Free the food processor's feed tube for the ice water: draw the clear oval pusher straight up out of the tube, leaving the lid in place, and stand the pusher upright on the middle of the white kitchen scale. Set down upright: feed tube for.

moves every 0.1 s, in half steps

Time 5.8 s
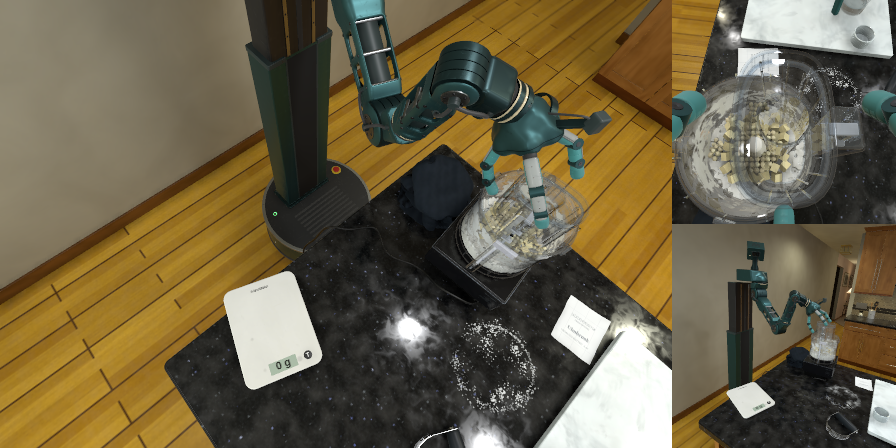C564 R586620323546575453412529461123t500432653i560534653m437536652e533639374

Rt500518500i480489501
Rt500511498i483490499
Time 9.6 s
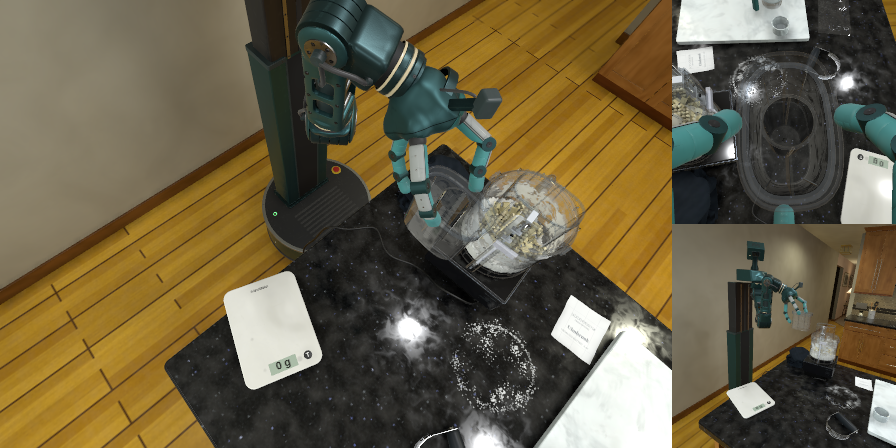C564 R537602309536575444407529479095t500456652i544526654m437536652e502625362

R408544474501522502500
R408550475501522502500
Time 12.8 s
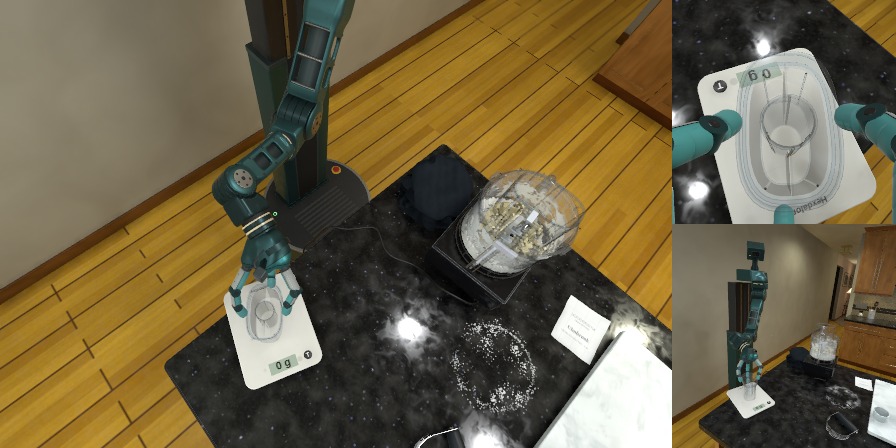C564 R473682290497575434412529537095t500456652i544526654m437536652e486659393

R496514501
R498510501500500500500
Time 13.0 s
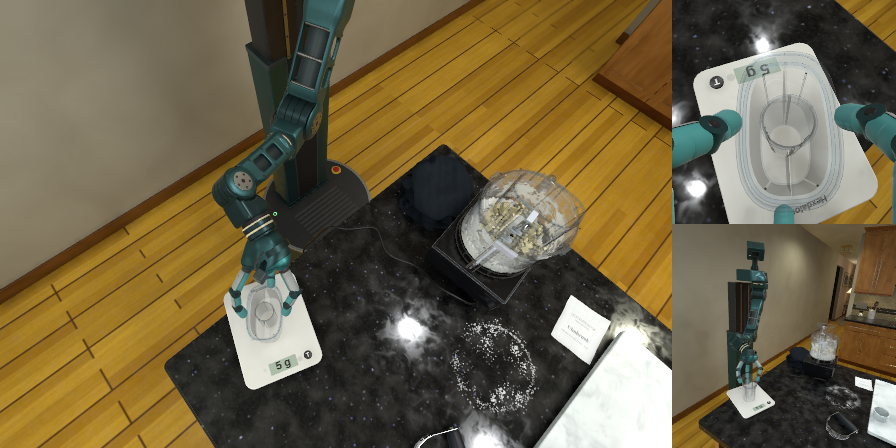C564 R473683291497576435412528537095t500456652i544526654m437536652e486659393

hold
hold
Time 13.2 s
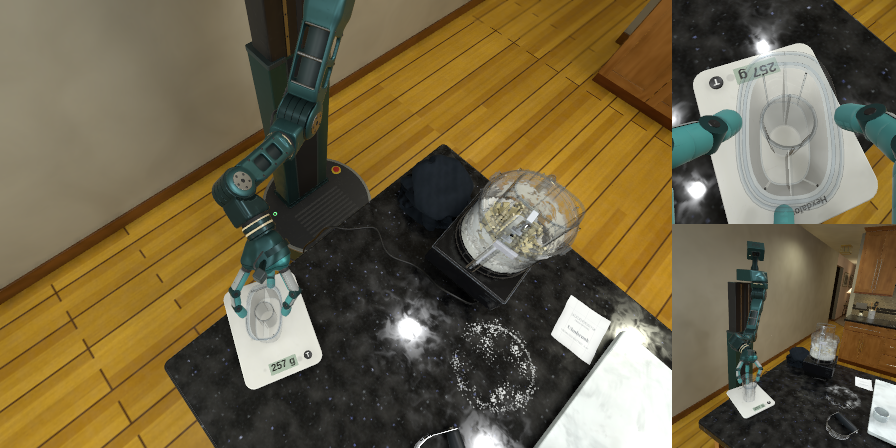C564 R473683291497575434412529537095t500456652i544526654m437536652e486659394

hold
Rt500487500i505503500
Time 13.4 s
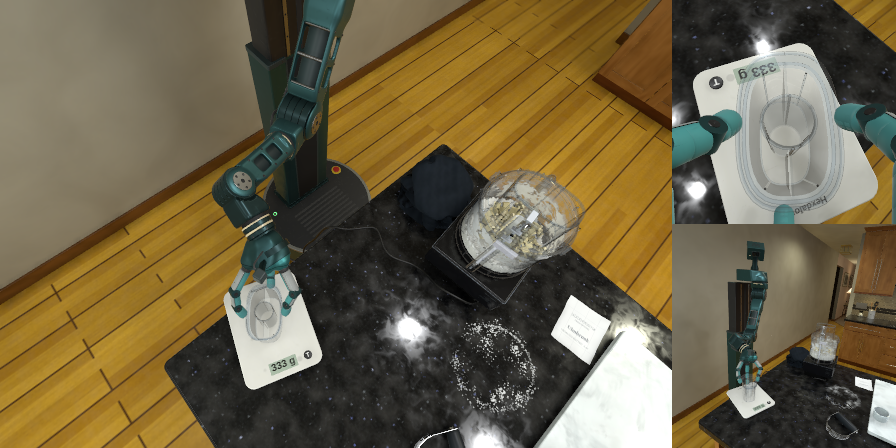C564 R473683291497575434412529537095t500456652i544526654m437536652e486659394

Rt500477500i518510499
Rt500472498i520511498
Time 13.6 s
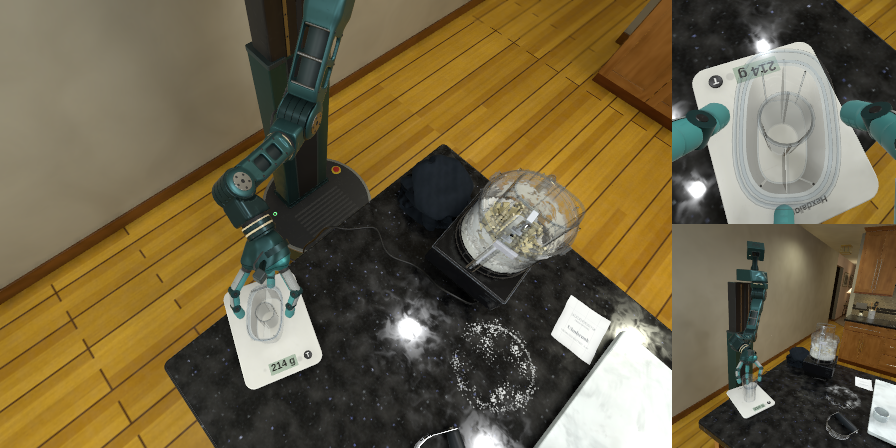C564 R473683291497576435412529537112t500441652i553531654m437536652e486659394

Rt500478497i520511496
Rt500489500i511506498
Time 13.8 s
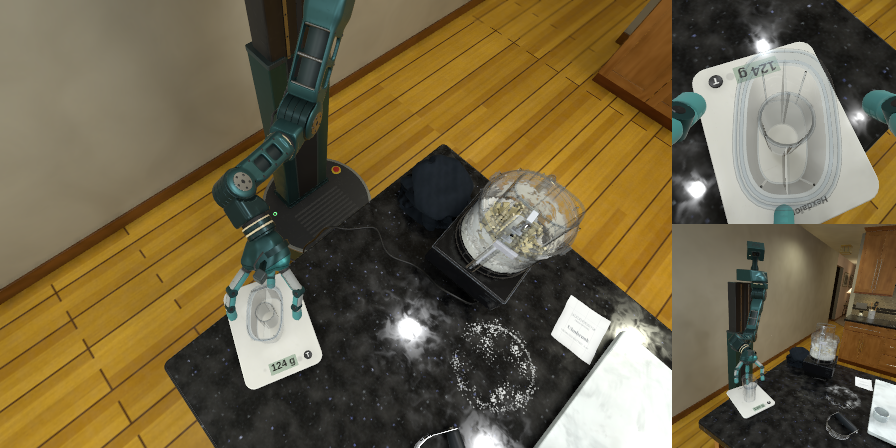C564 R473683291497576435412529537130t500427650i564537652m437536652e486659394

Rt500497502i504502500
Rt500499502i499500501
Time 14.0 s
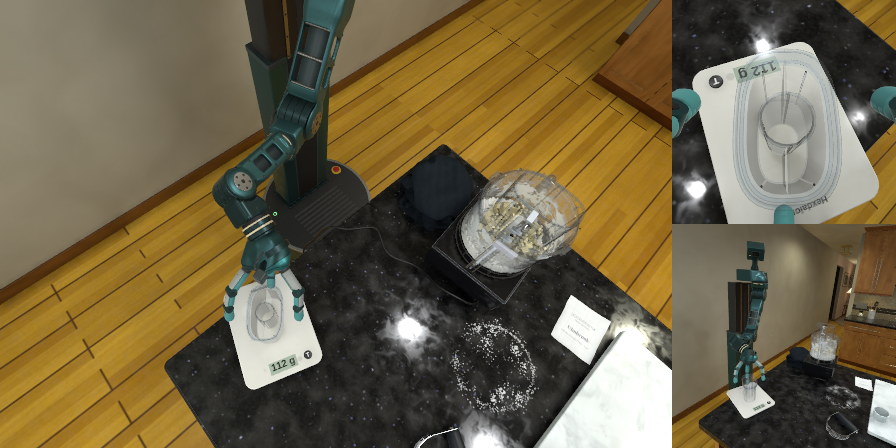C564 R473683291497576435412529537133t500425652i567539652m437536652e486659394

Rt500500501
R500500500
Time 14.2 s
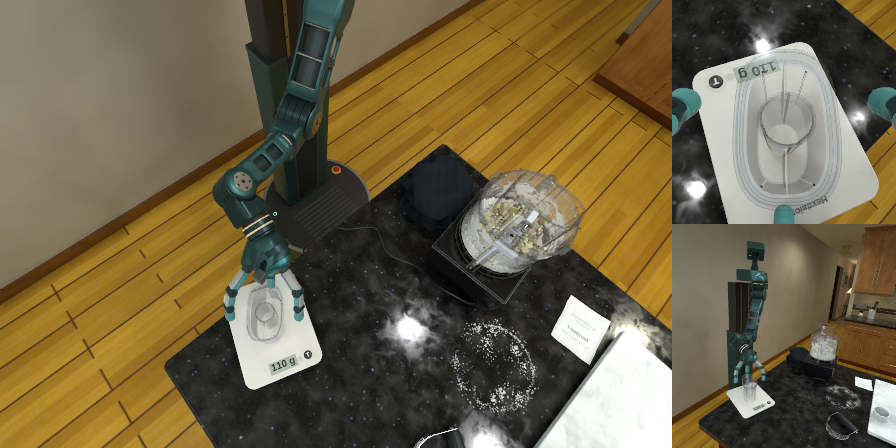C564 R473683291497576435412529537132t500425652i565538652m437536652e486659394

hold
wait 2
R499484504
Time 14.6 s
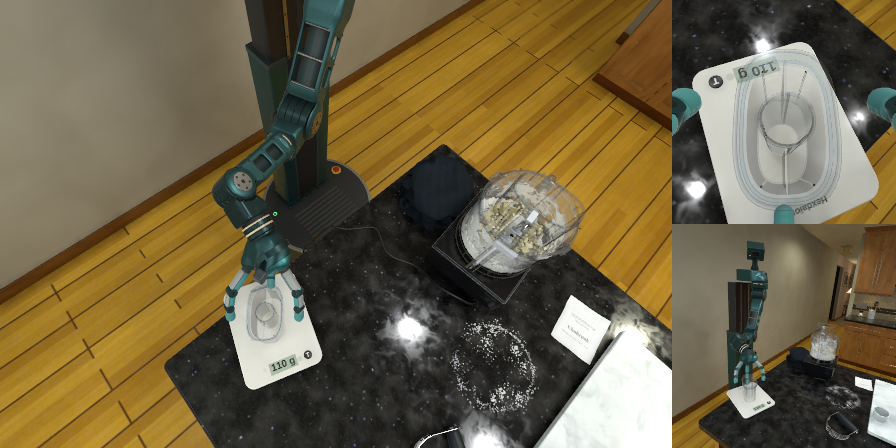C564 R473683291497576435412529537132t500425652i565538652m437536652e486659394

R501464510
R500446517
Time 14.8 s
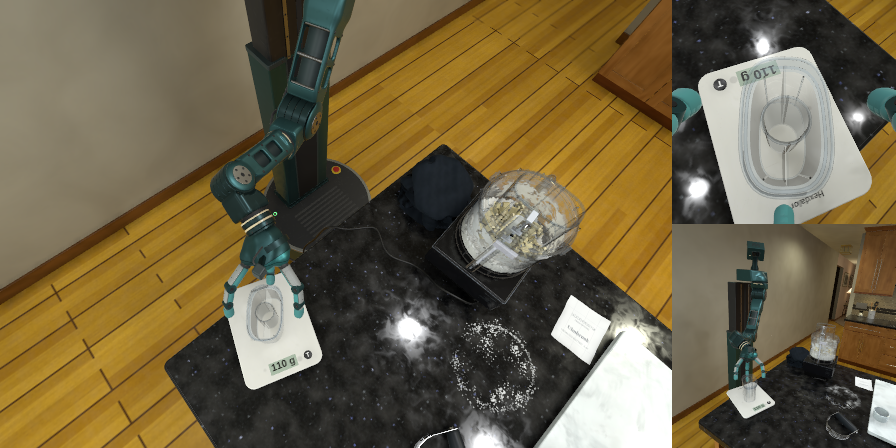C564 R473678292497575434412529537132t500425652i565538652m437536652e486659394

R501436525
R502426535
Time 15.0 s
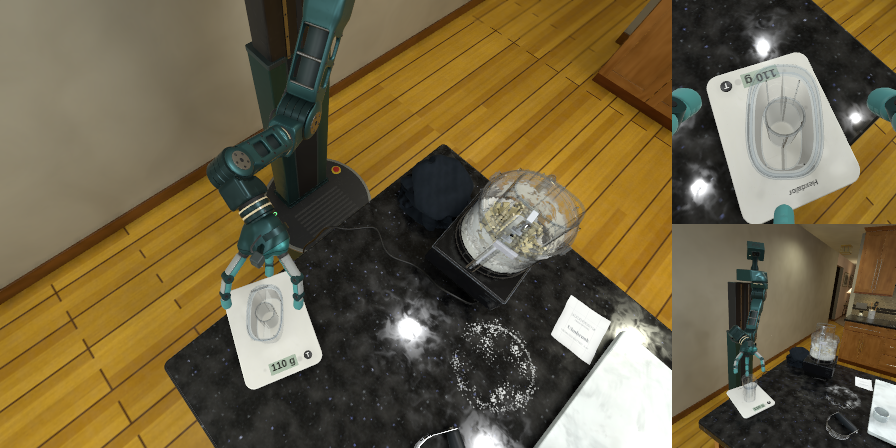C564 R473671295497575434412529537132t500425652i565538652m437536652e485659394

R502424546
R501430551
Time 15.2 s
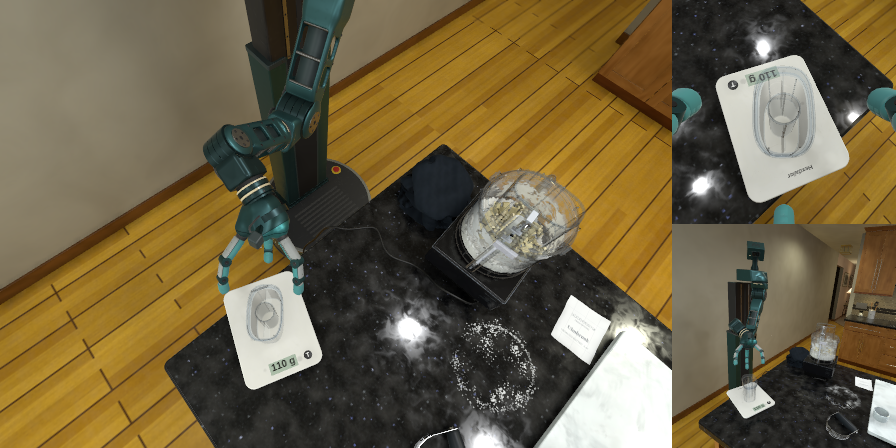C564 R473662301497575434412529537132t500425652i565538652m437536652e485659395

R502442548
R503456537
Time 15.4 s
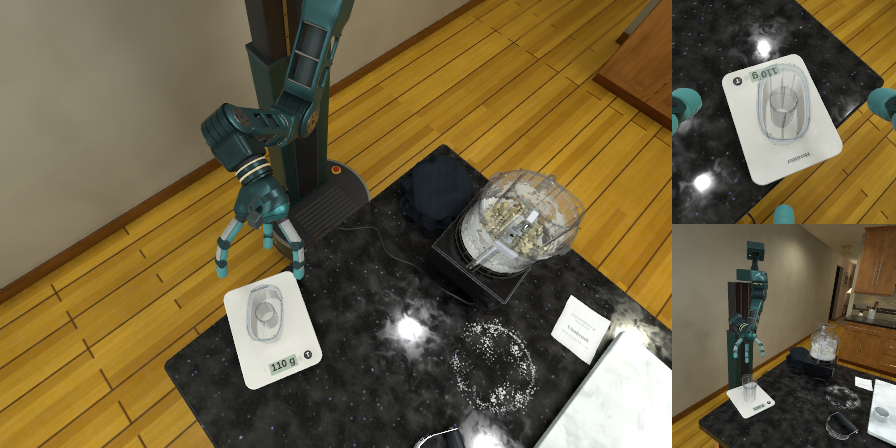C564 R473656306497575434412529537132t500425652i565538652m437536652e484659395

R501468527
R501482515
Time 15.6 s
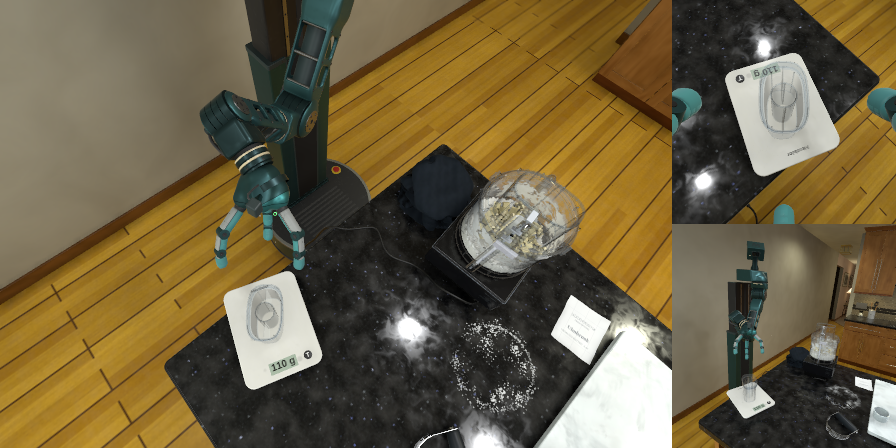C564 R473653308497575434412529537132t500425652i565538652m437536652e483659395

hold
hold
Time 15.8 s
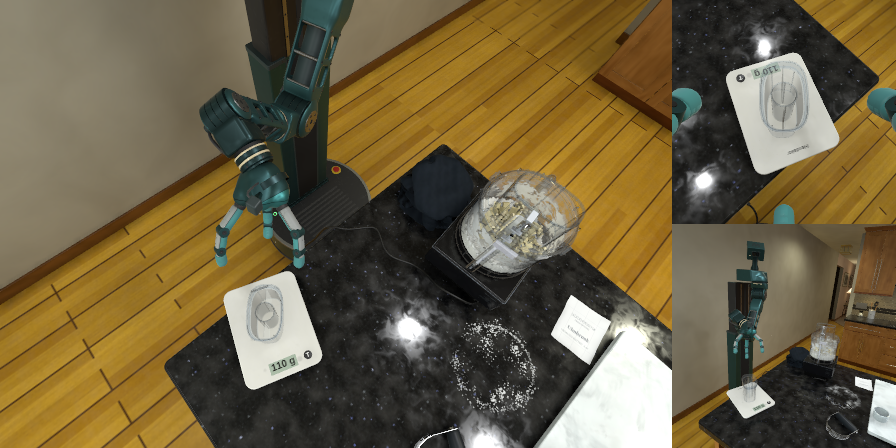C564 R473653308497575434412529537132t500425652i565538652m437536652e483659395

hold
hold
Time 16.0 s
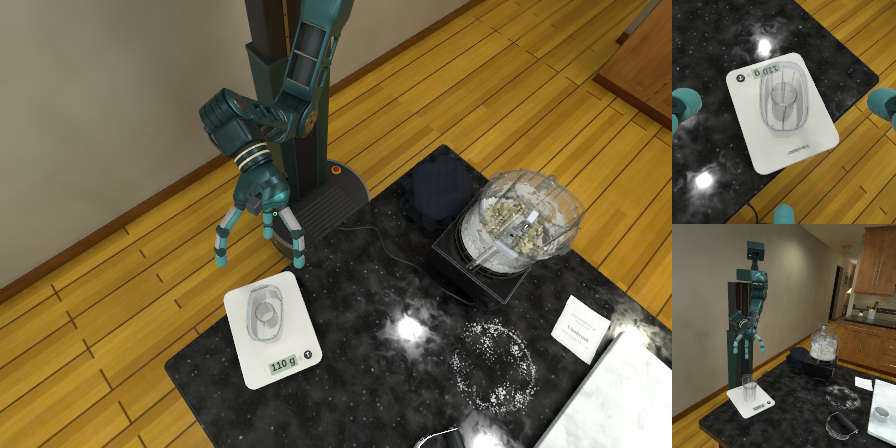C564 R473653308497576434412529537132t500425652i565538652m437536652e483659395

hold
hold
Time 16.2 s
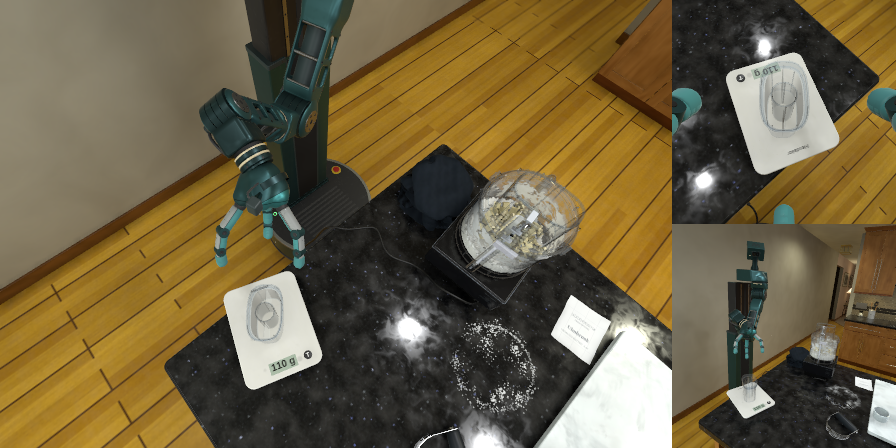C564 R473653308497575434412529537132t500425652i565538652m437536652e483659395

hold
hold
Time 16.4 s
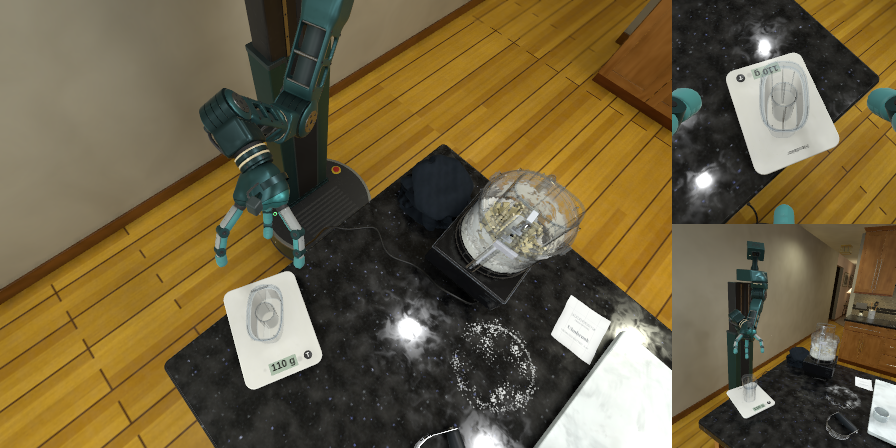C564 R473653308497575434412529537132t500425652i565538652m437536652e483659395

done
